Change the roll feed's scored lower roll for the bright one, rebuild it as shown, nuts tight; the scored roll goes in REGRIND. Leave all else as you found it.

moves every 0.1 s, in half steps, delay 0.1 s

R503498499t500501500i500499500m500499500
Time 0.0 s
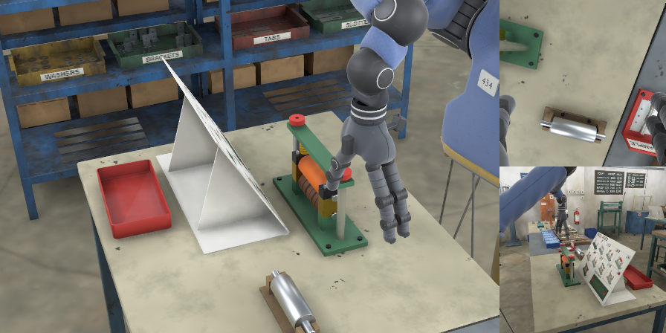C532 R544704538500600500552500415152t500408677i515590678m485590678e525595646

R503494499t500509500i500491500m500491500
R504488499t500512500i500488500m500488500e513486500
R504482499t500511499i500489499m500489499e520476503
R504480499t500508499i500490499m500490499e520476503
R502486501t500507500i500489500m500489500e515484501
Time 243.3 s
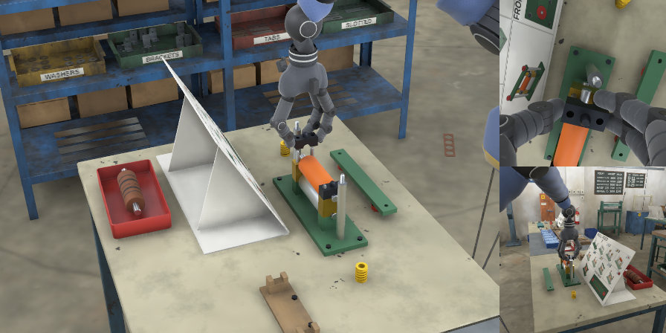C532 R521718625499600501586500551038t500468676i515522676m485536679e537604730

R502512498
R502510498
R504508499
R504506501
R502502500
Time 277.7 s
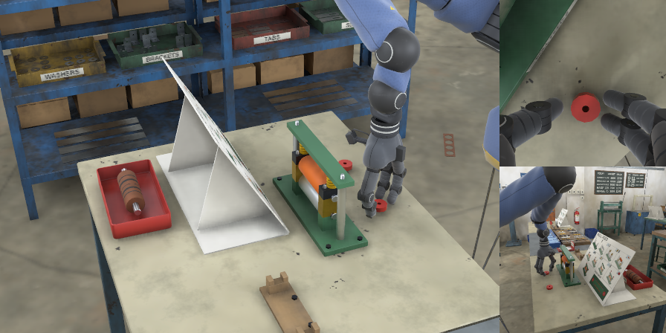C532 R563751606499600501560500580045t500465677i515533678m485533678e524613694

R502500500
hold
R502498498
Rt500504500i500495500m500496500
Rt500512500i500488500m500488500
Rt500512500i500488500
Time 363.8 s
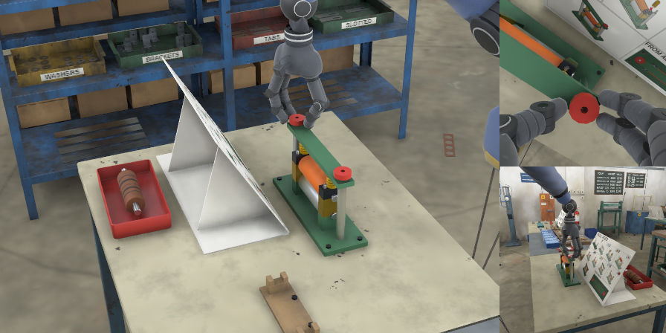C532 R519710634499600500423500564028t500474677i515524678m485524679e551590736

Rt500517493i500487495m500487495
Rt500528487i500478491m500479491
Rt500528487i500477491m500478491
Rt500529487i500476491m500477491
R502496500500520500500
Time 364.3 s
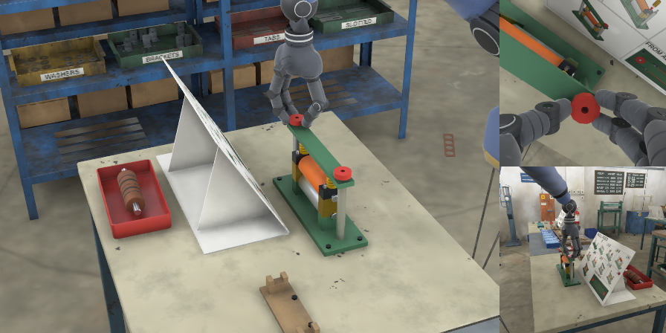C532 R519710634499600500423499564024t500476676i515523678m485522678e550590736

R502496500500558500500
R502496500500586500500
R502496500500594500500
R504496501500594500500e490516508
R504496501500594500500
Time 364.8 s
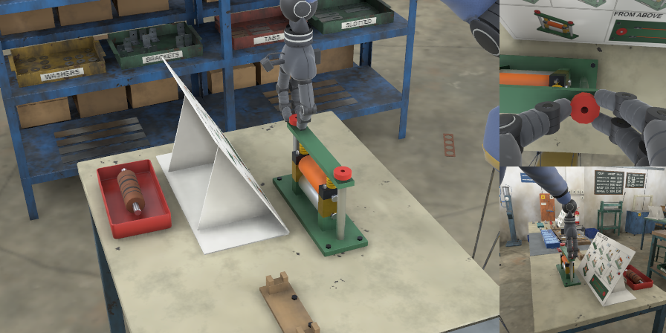C532 R519710634499600500495500600023t500476676i515522678m485521677e548594737

R504496501500594500500e490514506
R504496501500594500500
R506496501500594500500e490514506
R505496503500594500500
R506496501500594500500e490516506
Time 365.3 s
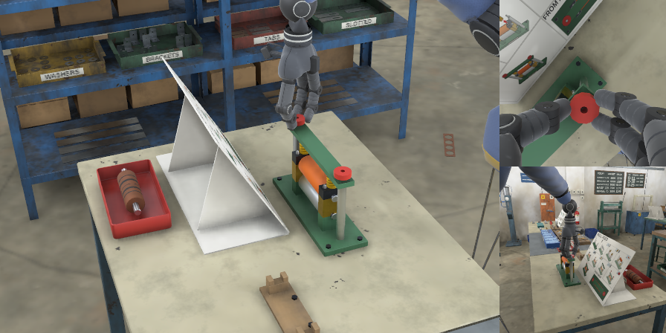C532 R518710634499600500574501567023t500475676i515522677m485521677e545598738

R506496501500594500500
R506496501500594500500e492514506
R506496501498592500500
R508496502498592500500e492514506
R508496502500594498500e491512504
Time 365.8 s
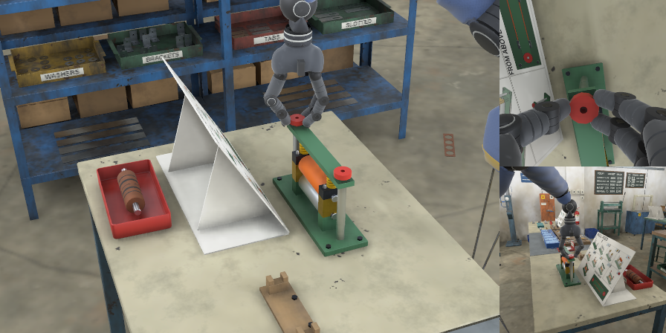C532 R518710634499600500599501485023t500475676i515521677m485521677e544601740

R508496500500594498500e489514502
R506496499500594500500e490516506
R508496500500594500500
R508496500498594500500e492514506
R506496499498594500500t500531486i500480492m500479492e494512507
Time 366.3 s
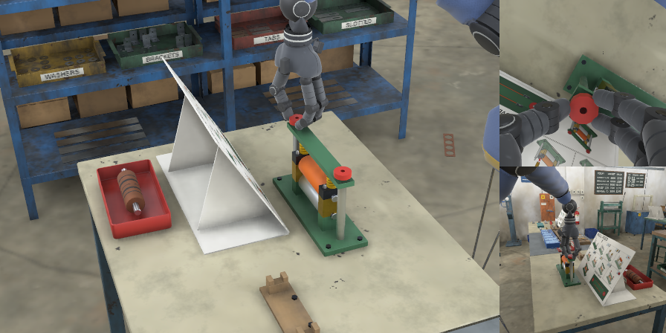C532 R519710634499600500551500414024t500475676i515520677m485522678e542603740

R507496497500596500500
R505496497500574500500
R503496497500536500500
R501496496500512500500i500483493m500474490
hold
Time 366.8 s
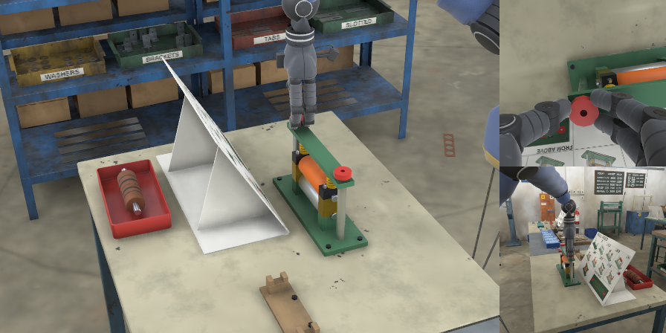C532 R520710634499600500511500401023t500476676i515518677m485524678e540606740

hold
R498496498500530500500e500502502
R498496498500560500500
R498496498500570500500e495510503
R497498497500566500500i500486494e502498500
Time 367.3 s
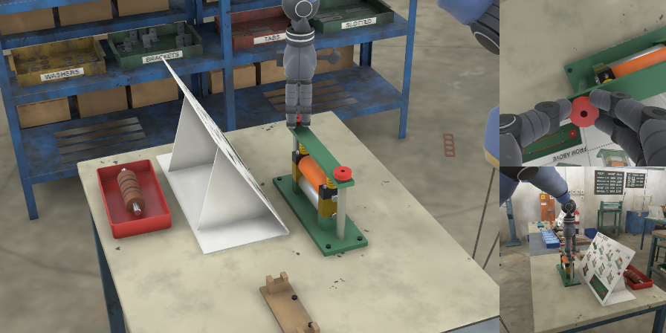C532 R520710634500600500472500404020t500477676i515514676m485525678e540606740

R494498499500544500500i500485493m500474490
Re503496503
hold
Rt500528487i500489494m500474491
Rt500521491i500492496m500480494
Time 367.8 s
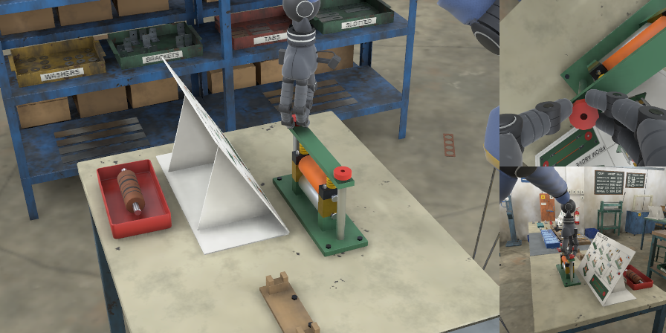C532 R521710634500600500461500408020t500477676i515512676m485525678e541605740

Rt500507498i500497499m500493499
Rt500499500i500501500m500501500
Rt500498500i500502500m500502500
R491498502t500497500i500503500m500503500
Rt500497500i500502499m500504500
Rt500492500i500514500m500508500
Rt500491500i500517500m500505500
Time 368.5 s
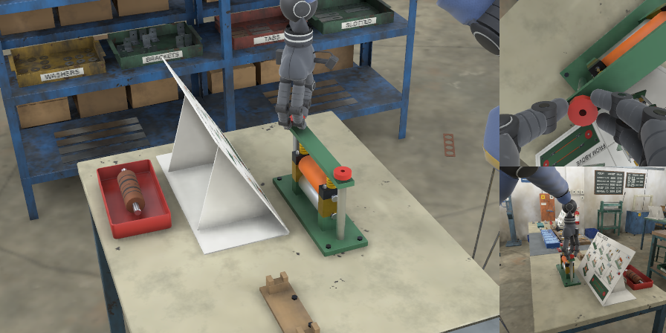C532 R519710634500600500459500409031t500471677i515519677m485529678e541604740

Rt500495500i500517501
Rt500499500i500507501
Ri500500501
Rt500501500
hold
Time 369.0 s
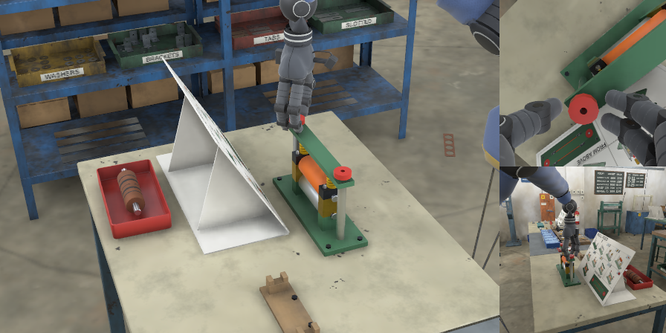C532 R519710634500600500459500409046t500465677i515534678m485533678e541604740

Ri500498500
Ri500498500
R502496498t500496500i500503500m500504500
R502486498t500488500i500513500m500512500
R504472501t500480500i500522500m500520500
R504456501t500477500i500524500m500523500e515484507
R507448504i500516500e529466507
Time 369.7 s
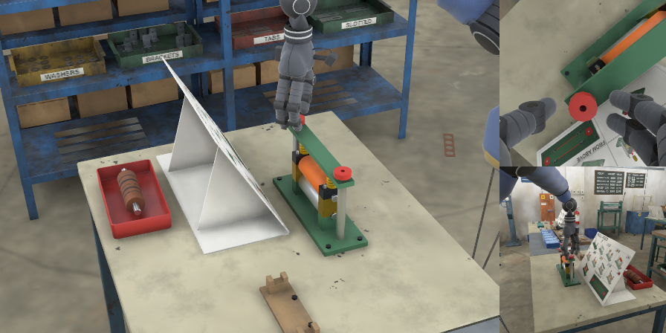C532 R519705634500600500459500409083t500447677i515553679m485552679e543602741

R519448523e544460522
R535452545e545478547
R545458563e542500569
R549464573e540512577
R552470571e539518574
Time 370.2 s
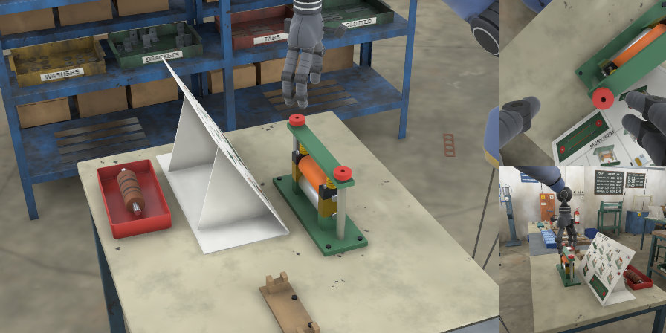C532 R528693647499600500459499409100t500438677i515560678m485560678e555597754

R548474562e533520565
R535480543e523516544
R521488525e513510525
R510494510
hold
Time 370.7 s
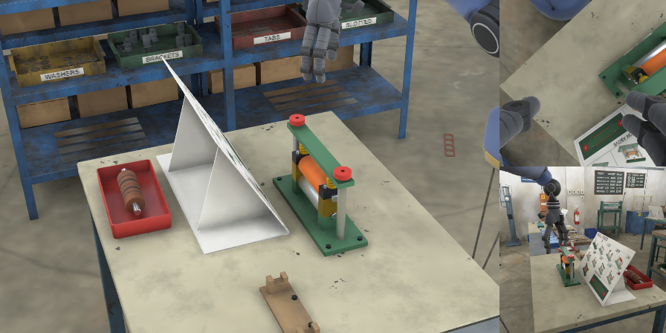C532 R535689658499600500459500409100t500438677i515560678m485560678e561600765

R504498499
hold
hold
hold
R503500486500490502500t500510500i500492500m500493500
R505502470500482502500t500514500i500489500m500489500
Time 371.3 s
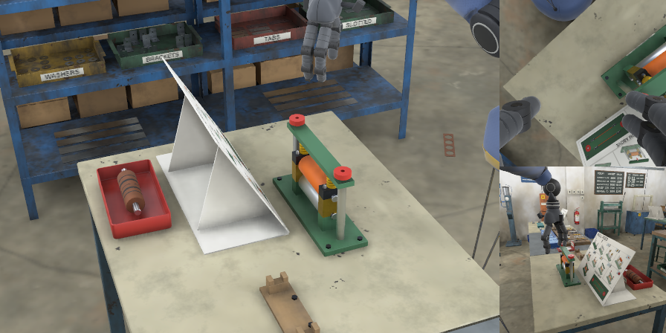C532 R535689658500600500460500408099t500438677i515560678m485560678e561600764

R504504454500474500500i500489500m500489500
R505504442500466500500i500488500m500489500
R506506438500462500500t500510500i500488500m500488500e482478451
R505506440500462500500t500511500i500488500m500488500e484478451
R505506440498462500500t500512500i500489500m500488500e482484453
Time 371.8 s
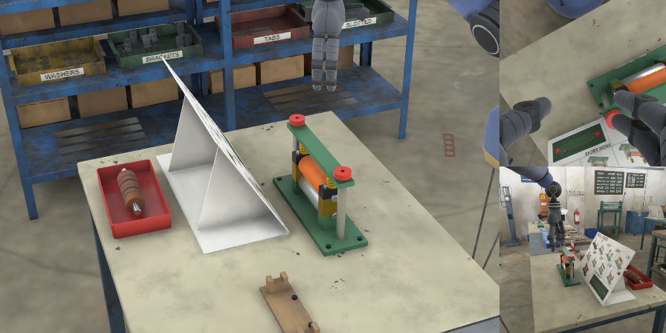C532 R536691644500600501489501401064t500456677i515542678m485543679e556593750

R503506439498462500500t500504499i500496499m500496499
R503506439498464502500t500514496i500488497m500488497
R504506437498464502500t500504499i500496499m500496499
R505506440500462500500t500512497i500491498m500491498
R505504440500462500500t500495502i500503501m500503501e488488446
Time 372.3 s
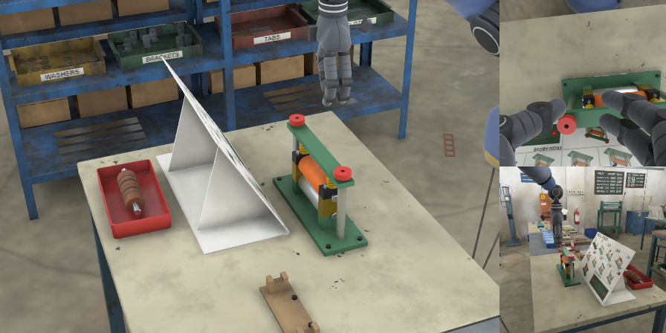C532 R536694626500600501528501404036t500471675i515529677m485529677e551588733

R506506438498462502500t500495502e489488448
R505506440498464502500i500505502e487492448
R505506440498464500500m500502501e485494447
R505506440500462500500e488496446
R506506438500462500500e490494444
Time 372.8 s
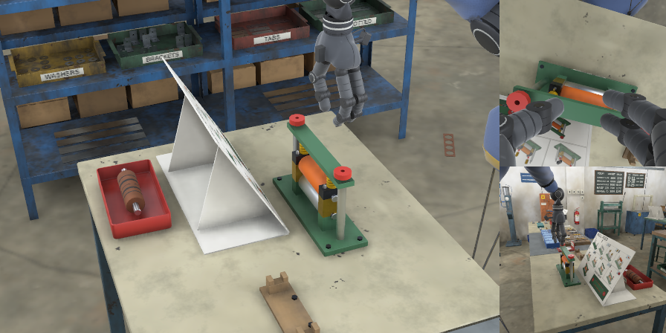C532 R537696609499600501560501420045t500466677i515533678m485533678e549584716

R505508440498464500500e490496444
R503506439498464502500
R505506440498462502500
R506508438500462500500
R505508440500462500500
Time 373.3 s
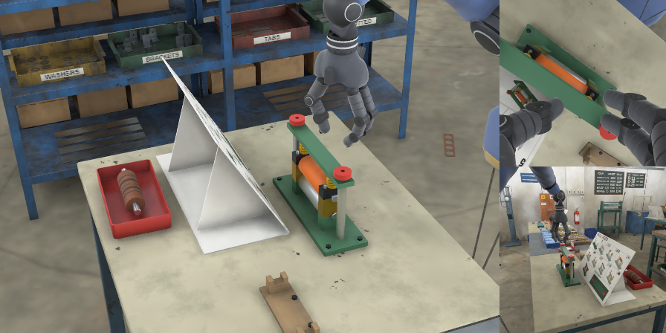C532 R538699594500600501583501444045t500466677i515533678m485533678e548582699

R505510440498464502500e498498444
R504512444498464502500e500498447
R504514456500470500500e496504456
R503514470500478500500e492508472
R504508484e492508488
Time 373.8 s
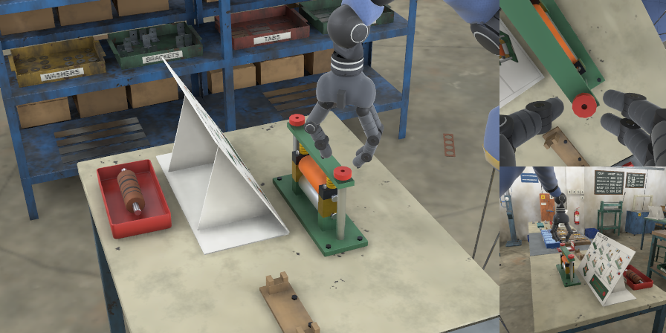C532 R538703579500600501596501472045t500466677i515533678m485533678e548581685

R505502497498496502500e496504501
R504498501
hold
hold
R500506498
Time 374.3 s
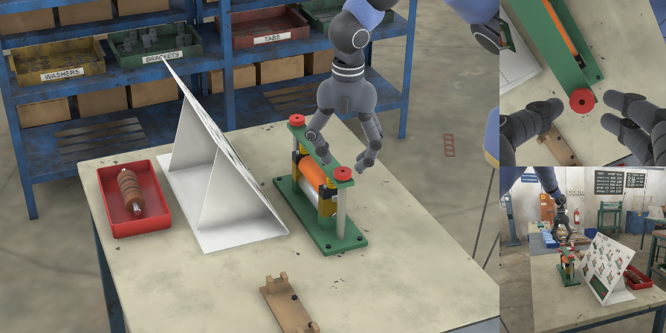C532 R539704578499600500597501476045t500466677i515533678m485533678e548581685

R500512498
R502518500
R502522500500502500500
R502518498
R502510498500500500500
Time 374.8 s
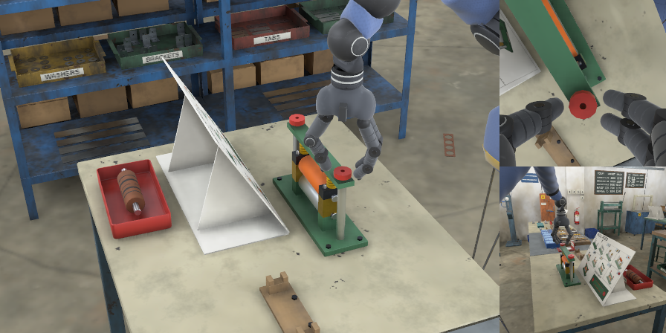C532 R538709578499600500597501475045t500466677i515533678m485533678e545584684

hold
hold
R502498498
hold
Rt500504500i500495500m500496500
Rt500512500i500487500m500488500
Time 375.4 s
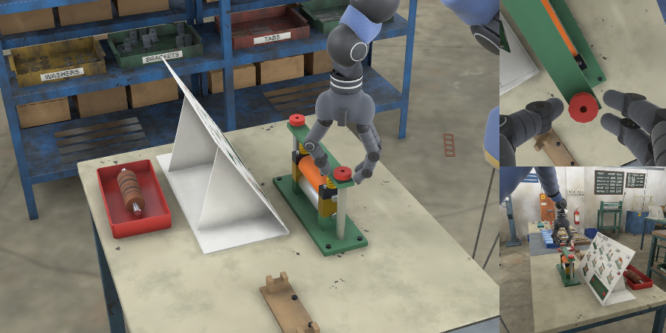C532 R538710578499600500597501476041t500468677i515531678m485531678e545585684

R504498501t500512500m500488500
Rt500503499i500497499m500497499
Rt500511495i500493497m500494497
Rt500522490i500485493m500486494
Rt500529487i500479492m500480492
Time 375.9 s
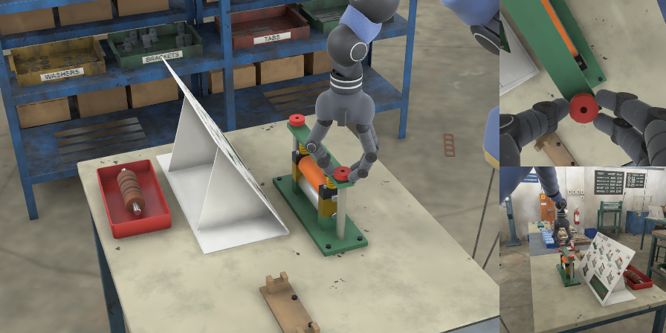C532 R538710578499600500597501475026t500475676i515523677m485523677e544585684

Rt500527488
R504496499500506500500t500528488i500479493m500480493
R504496499500540500500e492510500
R504496499500576500500
R505496497500592500500e479522503
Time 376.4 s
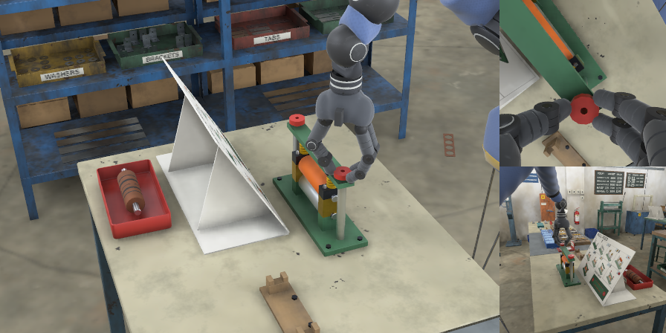C532 R538710579500600500581500441024t500476675i515520677m485523677e543587684

R503496497500596500500
R503496497500574500500
R501496496500536502500i500484493m500477491
hold
R495496493
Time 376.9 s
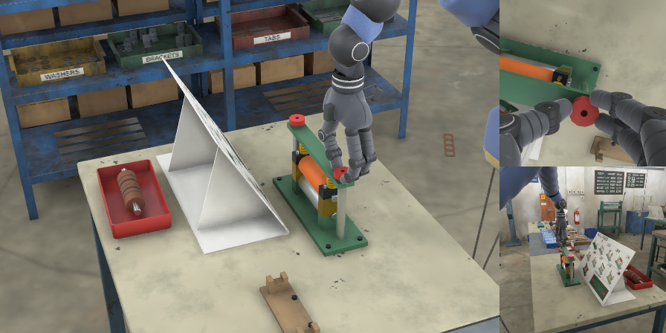C532 R539710579499600501551501414022t500476675i515517676m485525678e540590685

Rt500526488i500488495
Rt500513496i500494498m500488497
Rt500499500i500499500m500500501
Rt500498500i500501500m500502500
Rt500498500i500502500m500503500
Rt500498499i500503499m500504499
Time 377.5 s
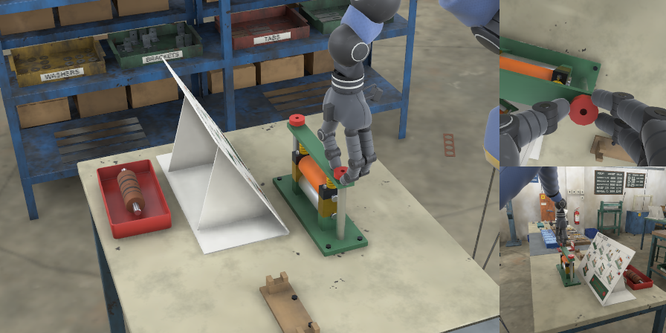C532 R539710579499600501551501414028t500473676i515520677m485526678e540590685

Rt500493500i500511500m500507500
Rt500492500i500512500m500505500
Rt500494501i500512501
Rt500498501i500505501
Ri500500501
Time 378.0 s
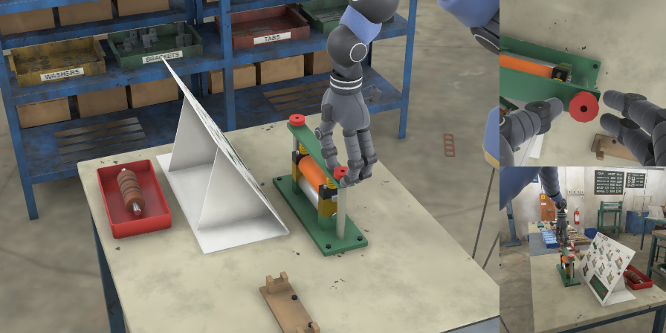C532 R538710578499600500550501413046t500465677i515534678m485532678e540590685

hold
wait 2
R504486499t500495500i500505500m500506500
R504474499t500487500i500513500m500514500e511488507
R504458499t500479500i500521500m500521500e517482508
R509448498t500478500i500523500m500523500e519480508
